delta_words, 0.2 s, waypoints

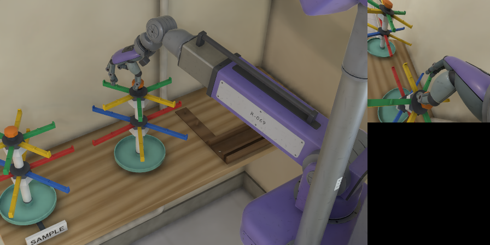R -141 980 1274, 0 100 0, -94 0 33, 54, tips 19 12 123, 24 80 123, 7 80 123, -8 31 78, -18 32 70. Base. Camera 1297, 2 66 75, 100 -3 0

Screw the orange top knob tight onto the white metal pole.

R left 10 away 14 ccw 5 close 5t496505499m500500500r500500499l500500501 B500500500
